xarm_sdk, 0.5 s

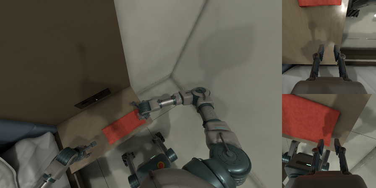R 451 -108 430, -2 10 -100, 33 -94 -10, 33. L 431 316 470, 0 0 -100, -100 0 0, 30. Base. Camera 334 -27 1285, 31 -18 -93, -51 -86 0
right.set_servo_cartesian([451.0, -108.2, 430.4, -174.4, -0.5, 19.3])
right.set_gripper_position(289)
left.set_servo_cartesian([430.6, 315.8, 470.1, 179.8, 0.1, -89.7])
left.set_gripper_position(270)
base.move(0.0, 0.0, 0.0)

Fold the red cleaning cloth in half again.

right.set_servo_cartesian([461.5, -111.1, 421.6, -173.1, 0.2, 2.4])
left.set_servo_cartesian([435.7, 348.4, 479.2, 179.6, 0.2, -89.7])
base.move(-0.1, 0.0, 0.0)
